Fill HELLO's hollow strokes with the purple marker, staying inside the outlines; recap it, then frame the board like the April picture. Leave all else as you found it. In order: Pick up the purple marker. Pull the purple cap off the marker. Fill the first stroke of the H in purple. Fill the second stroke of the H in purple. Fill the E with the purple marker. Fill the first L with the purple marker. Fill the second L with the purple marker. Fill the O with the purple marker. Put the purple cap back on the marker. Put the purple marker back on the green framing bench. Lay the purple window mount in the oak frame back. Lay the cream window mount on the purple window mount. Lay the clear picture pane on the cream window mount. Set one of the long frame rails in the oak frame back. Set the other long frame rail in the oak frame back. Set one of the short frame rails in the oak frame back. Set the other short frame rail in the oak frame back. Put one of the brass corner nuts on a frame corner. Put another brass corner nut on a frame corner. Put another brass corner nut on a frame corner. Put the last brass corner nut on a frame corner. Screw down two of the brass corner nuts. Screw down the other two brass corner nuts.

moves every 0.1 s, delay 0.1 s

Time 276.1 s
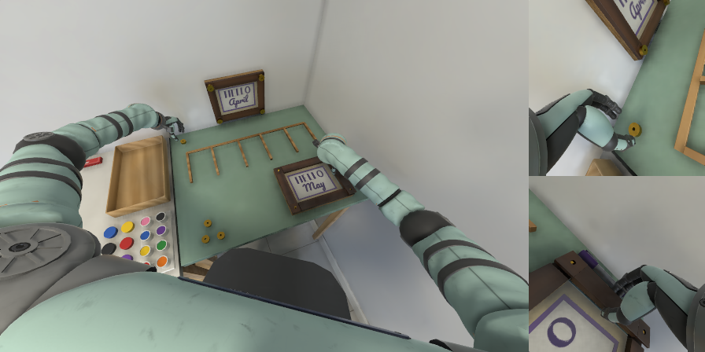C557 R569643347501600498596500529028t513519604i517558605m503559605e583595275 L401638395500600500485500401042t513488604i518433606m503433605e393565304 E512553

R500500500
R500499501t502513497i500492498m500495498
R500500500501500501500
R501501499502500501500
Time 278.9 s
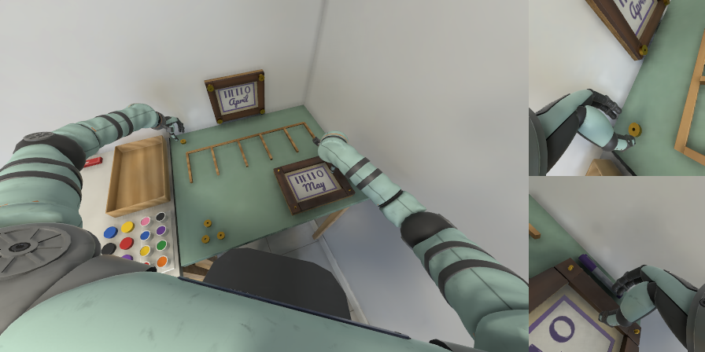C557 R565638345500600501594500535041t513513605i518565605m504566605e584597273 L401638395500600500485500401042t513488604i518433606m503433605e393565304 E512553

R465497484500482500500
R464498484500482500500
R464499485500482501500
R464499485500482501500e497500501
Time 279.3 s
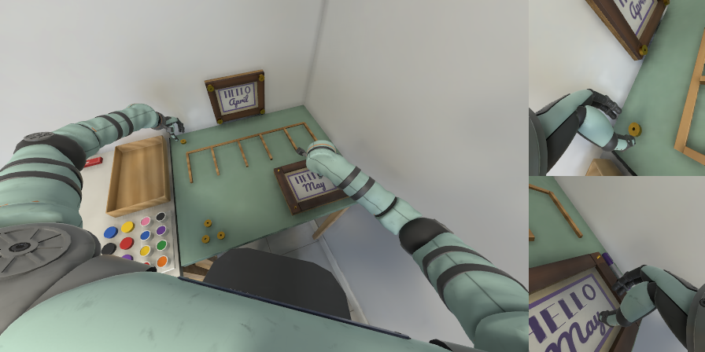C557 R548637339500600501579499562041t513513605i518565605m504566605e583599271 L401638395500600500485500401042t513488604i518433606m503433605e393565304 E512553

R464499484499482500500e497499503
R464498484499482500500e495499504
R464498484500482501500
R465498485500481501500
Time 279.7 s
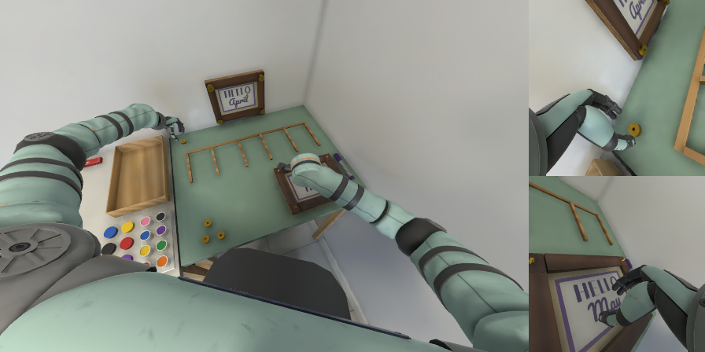C557 R532637332500600501559499581041t513513605i518565605m504566605e581599272 L402638395500600500485500401042t513488604i518433606m503433605e393565304 E512553

R465499485500481500500
R464499484500482500500
R464498484500482501500e490496508
R465498485500482501500e490494510
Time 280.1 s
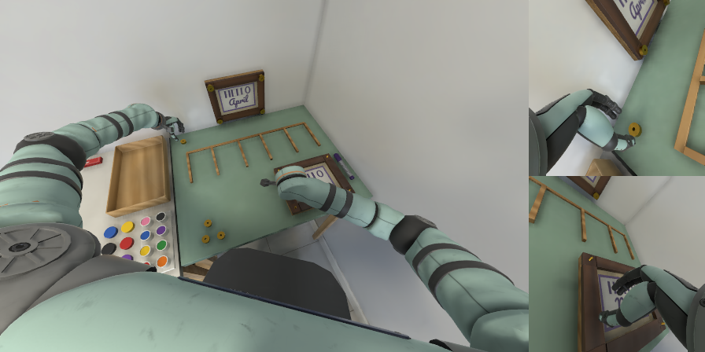C557 R517637327500600501537499593041t513513605i518565605m504566605e577599274 L402638395500600500485500401042t513488604i518433606m503433605e393565304 E512553

R465498485500482500500e488494510
R464499484499482500500e487495509
R464498484499481501500e486494509
R465498484500482501500e485494509
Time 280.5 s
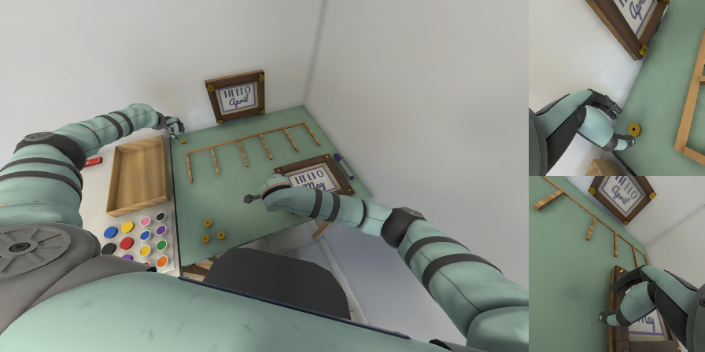C557 R501637320500600500510500600041t513513605i518565605m504566605e571597278 L402638395500600500485500401042t513488604i518433606m503433605e393565304 E512553

R465498484500482501500
R464499484500481500500
R464498485500481500500
R464498485500482501500
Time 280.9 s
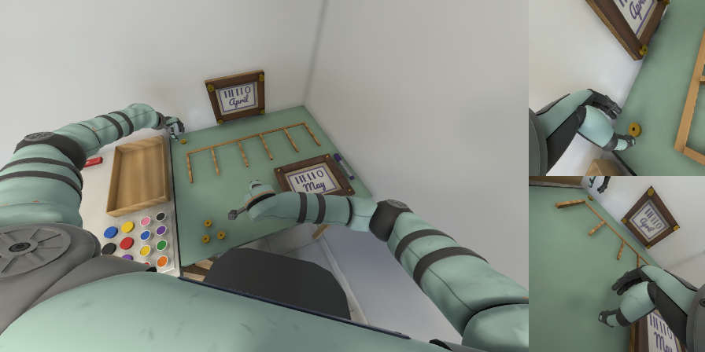C557 R483637313500600500477500597041t513513605i518565605m504566605e563594282 L402638395500600500485500401042t513488604i518433606m503433605e394565304 E512553

R465498485500482501500e480490508
R465498484500482500500e479489509
R465498484499482500500
R464498484499482501500e476488507
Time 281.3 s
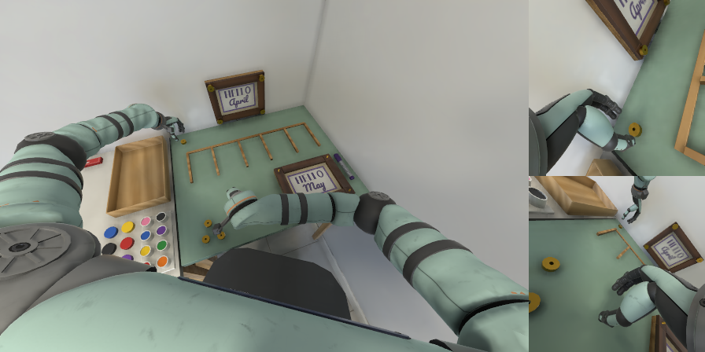C557 R469637307501600501455500589041t513513605i518565605m504566605e553590285 L402638395500600500485500401042t513488604i518433606m503433605e394565304 E512553

R464498484500482501500e474479511
R465499485500482501500e473480509
R467500486500482501500
R476507489500487501500
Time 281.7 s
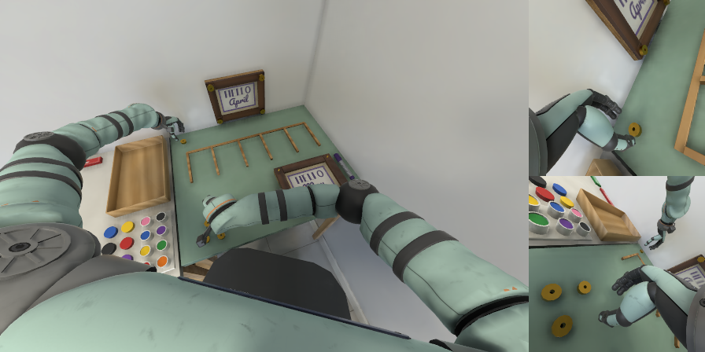C557 R453637301500600500432500573041t513513605i518565605m504566605e542583288 L402638395500600500485500401042t513488604i518433606m503433605e394565304 E512553

R486515493500493500500
R494514496500496500500
R497508497500498501500e497508493
R499503498500499501500e499507495
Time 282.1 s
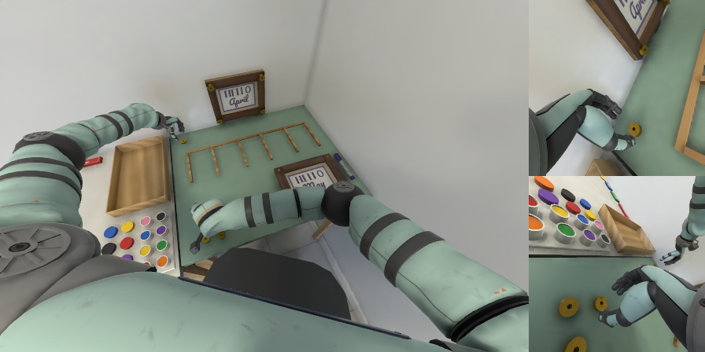C557 R447643298500600500424500565041t513513605i518565605m504566605e538586285 L402638395500600500485500401042t513488604i518433606m503433605e394565304 E512553

hold
hold
hold
hold
R501505498
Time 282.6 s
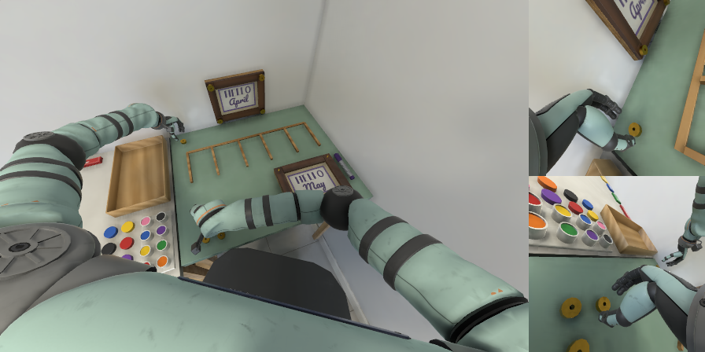C557 R447643298500600500424500565041t513513605i518565605m504566605e538586285 L402638395500600500485500401042t513488604i518433606m503433605e394565304 E512553

R501511498
R501511498
R501509498
hold
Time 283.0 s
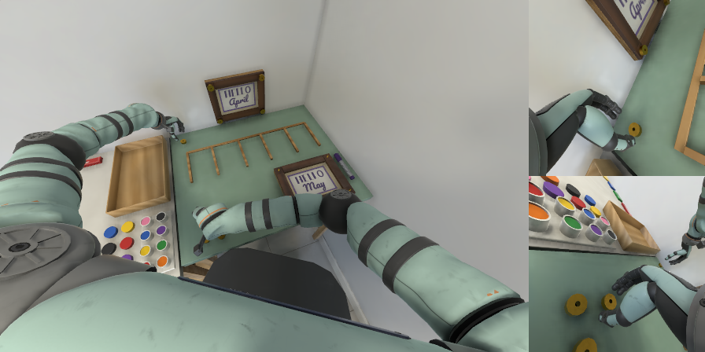C557 R447648298500600500424500565041t513513605i518565605m504566605e538588283 L402638395500600500485500401042t513488604i518433606m503433605e394565304 E512553

R501500499
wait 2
Rt500504500i500497500m500497500
Rt500509500i500491500m500491500
Rt500513500i500488500m500488500
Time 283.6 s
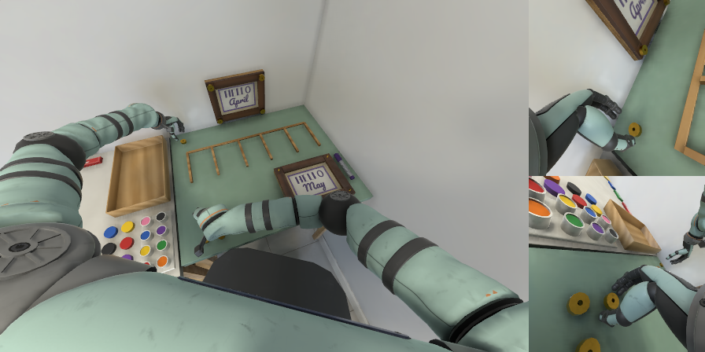C557 R447649298500600500424500565030t513518605i518560606m504560605e538589283 L402638395500600500485500401042t513488604i518433606m503433605e394565304 E512553

Rt500503500i500498500m500499500
Rt500507498i500495499m500498499
Rt501510497i500494498m500497499
Rt501509498
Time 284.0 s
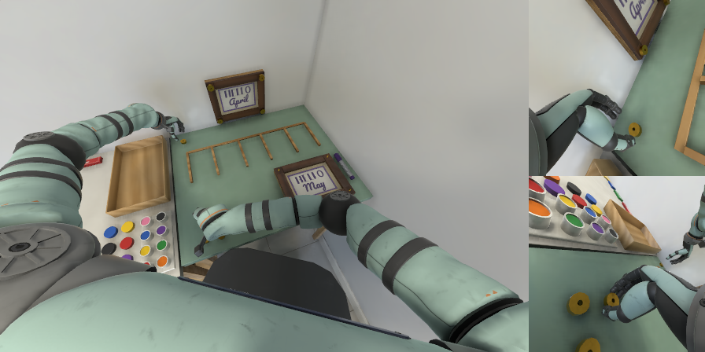C557 R447649298500600500424500565020t513524604i518555605m504557605e538589283 L402638395500600500485500401042t513488604i518433606m503433605e394565304 E512553

Rt500505499i500496499
Rt500505499
hold
Rt500506499
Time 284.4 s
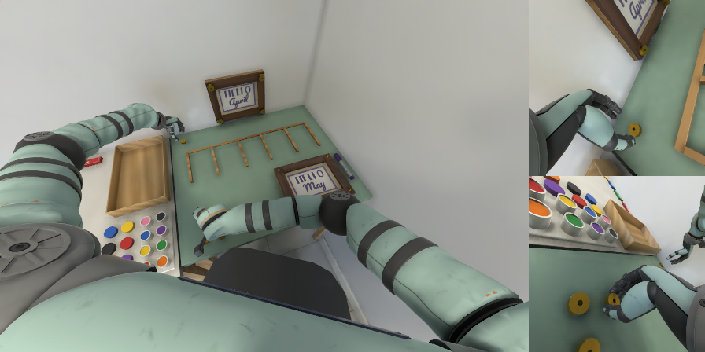C557 R447649298500600500424500565019t513524604i518554605m504556605e538589283 L402638395500600500485500401042t513488604i518433606m503433605e394565304 E512553

hold
hold
R501479499
R504462501500502500500
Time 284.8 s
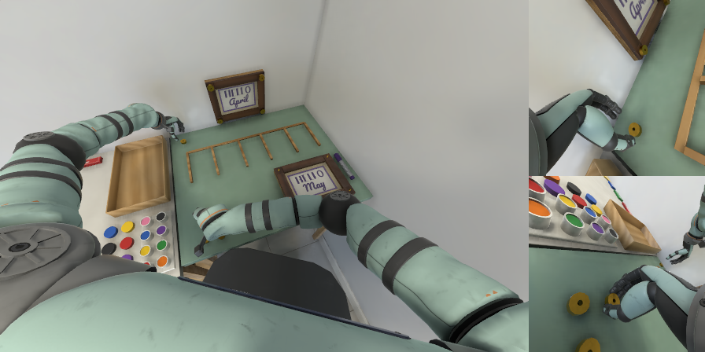C557 R447643298500600500424500565019t513524604i518554605m504556605e538588284 L402638395500600500485500401042t513488604i518433606m503433605e394565304 E512553

R517464508500507500500t500507498i499495499m500496499e515485513
R532476517500512500500t500508498e524480518
R542487522500515500500t501509498i499494499e530484515
R546495525500517499500t501510497
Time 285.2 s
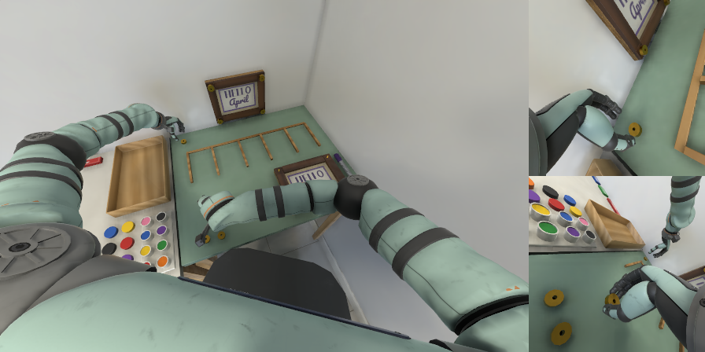C557 R459635305499600500435499576018t513525604i517554605m504556605e549581290 L402638395500600500485500401042t513488604i518433606m503433605e394565304 E512553

R547498525500518499500m500495498
R548500525500518500500i500494498
R548500526500518500500
R547499526500518499500
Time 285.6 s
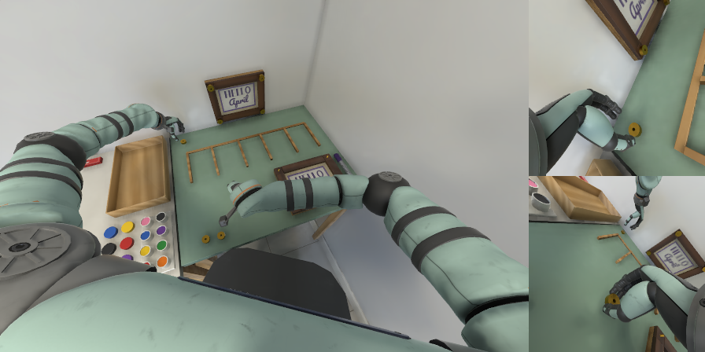C557 R482635318499600500461500592018t513525604i518554605m503556605e564582290 L402638395500600500485500401042t513488604i518433606m503433605e394565304 E512553

R547499525500518499500
R548499525500518499500
R547499525500518500500
R547499525501518500500
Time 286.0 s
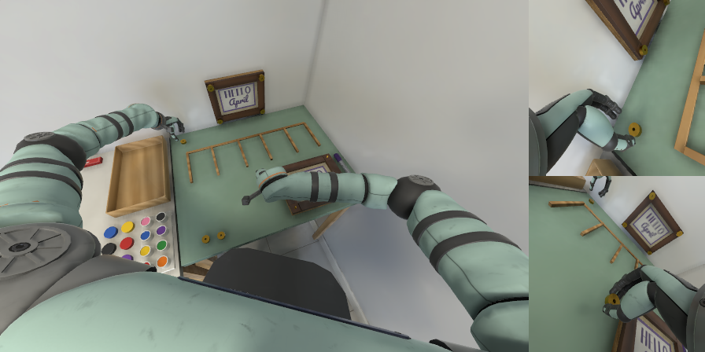C557 R500635328499600499484501599018t513525604i518554605m503556605e577582287 L402638395500600500485500401042t513488604i518433606m503433605e393565304 E512553

R547498525501518499500
R547498526500518499500
R547499526500518500500
R547499525501518500500
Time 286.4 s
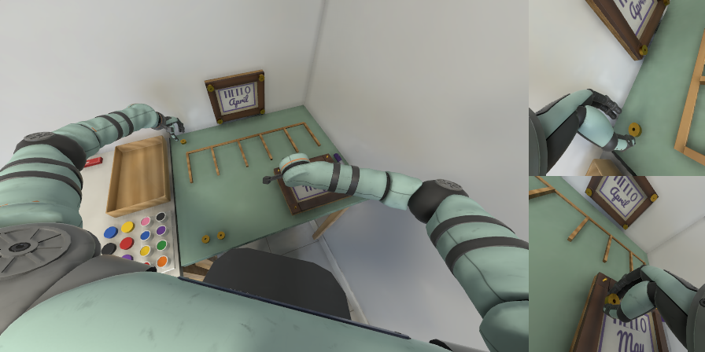C557 R520635340500600499512501599018t513525604i518554605m503556605e585581285 L402638395500600500485500401042t513488604i518433606m503433605e393565304 E512553

R547498525501518499500t499510498e512493498
R547498525500518500500e510492500
R546498525500518500500e507494500
R547499525501518499500e504495500
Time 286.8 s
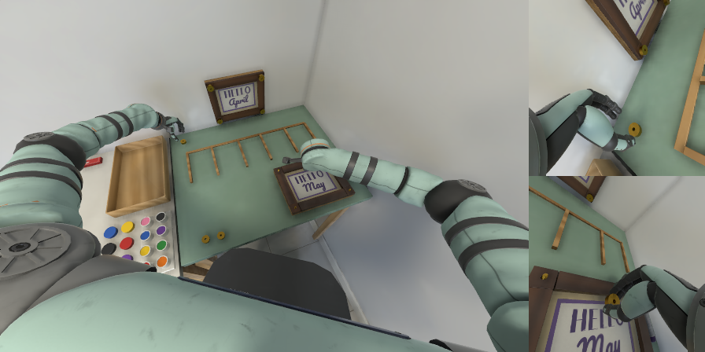C557 R543635353500600499542501591018t512524605i518553605m503556605e591578284 L401638395500600500485500401042t513488604i518433606m503433605e393565304 E512553

R547498525501518499500
R545499524500517500500
R536504519500513500500
R525508513501509499500
